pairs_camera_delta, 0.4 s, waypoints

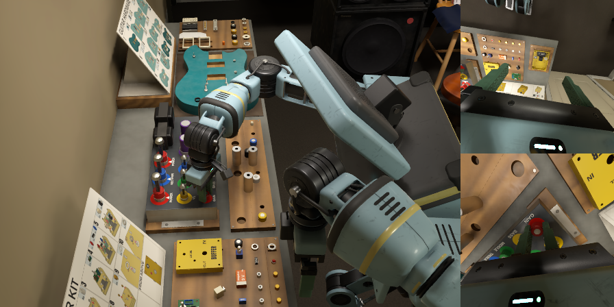R -70 115 1379, 1 74 67, -47 60 -65, 23. L 128 190 861, 2 74 67, -5 67 -74, 110. Base. Camera 1081, -2 -74 -67

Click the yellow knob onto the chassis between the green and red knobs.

R: position x=+0 y=+0 z=+0 rotation rx=-0.2 ry=+0.2 rz=-0.3 grip=+10 | L: position x=-1 y=+0 z=+0 | base forward=+0 left=+0 turn_left=+0.0
